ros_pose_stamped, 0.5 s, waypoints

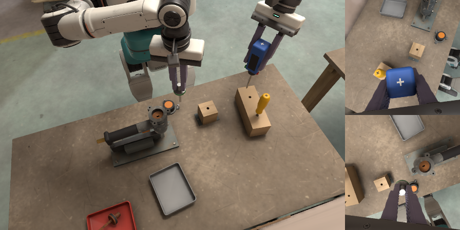R 468 -25 292, 0 0 -100, -50 -87 0, 14. L 455 233 280, 20 -35 -91, -86 -50 0, 42. Camera 884 -142 854, -50 10 -86, 30 95 -6
right_pose: {position: {x: 0.4683, y: -0.0253, z: 0.2916}, orientation: {x: -0.966, y: 0.260, z: 0.001, w: 0.001}}
right_gripper: {position: 0.0145}
left_pose: {position: {x: 0.4551, y: 0.2326, z: 0.2796}, orientation: {x: 0.848, y: -0.488, z: 0.179, w: 0.103}}
left_gripper: {position: 0.0418}

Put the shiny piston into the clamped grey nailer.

right_pose: {position: {x: 0.4792, y: -0.1073, z: 0.2916}, orientation: {x: -0.966, y: 0.260, z: -0.002, w: 0.000}}
right_gripper: {position: 0.0000}
left_pose: {position: {x: 0.4547, y: 0.2330, z: 0.2814}, orientation: {x: 0.848, y: -0.488, z: 0.179, w: 0.103}}
left_gripper: {position: 0.0318}
